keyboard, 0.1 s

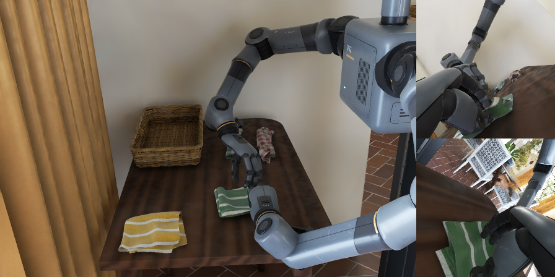R 80 595 1058, -9 96 -28, 68 -15 -72, 49, tips 16 14 124, 27 79 125, 6 79 125, -16 80 121. L 122 620 957, -5 70 71, 6 71 -70, 0, tips 17 -43 122, 25 -60 124, 6 -59 126, -13 -54 121. Base. Camera 648, -2 40 92, 100 4 0

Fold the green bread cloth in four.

R> d6 f4 w5 q3 j1
